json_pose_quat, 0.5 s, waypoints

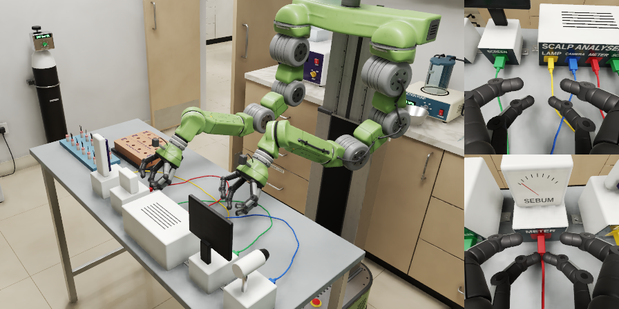R 694 -221 57, 71 -2 -71, -3 -100 0, 44, tips 18 -30 131, 18 30 131, -18 9 142, -18 -9 142. L 615 87 100, 72 0 -69, 0 -100 0, 44, tips 18 30 130, 18 -30 130, -18 -18 147, -18 18 146. Base. Camera 1301 811 799, -60 -64 -47, -74 67 3
{"right": {"position": [0.694, -0.221, 0.057], "rotation": [0.004, 0.923, -0.012, 0.384], "gripper": 0.044, "thumb": [0.018, -0.030, 0.131], "index": [0.018, 0.030, 0.131], "middle": [-0.018, 0.009, 0.142], "ring": [-0.018, -0.009, 0.142]}, "left": {"position": [0.615, 0.087, 0.100], "rotation": [0.002, -0.919, -0.001, -0.394], "gripper": 0.044, "thumb": [0.018, 0.030, 0.130], "index": [0.018, -0.030, 0.130], "middle": [-0.018, -0.018, 0.147], "ring": [-0.018, 0.018, 0.146]}, "base": [0.000, 0.000, 0.000]}

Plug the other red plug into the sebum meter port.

{"right": {"position": [0.694, -0.222, 0.057], "rotation": [0.004, 0.920, -0.011, 0.392], "index": [0.018, 0.030, 0.130], "middle": [-0.018, -0.012, 0.131], "ring": [-0.018, 0.011, 0.131]}, "left": {"position": [0.619, 0.087, 0.098], "rotation": [0.001, -0.920, -0.009, -0.391], "ring": [-0.018, 0.019, 0.146]}}
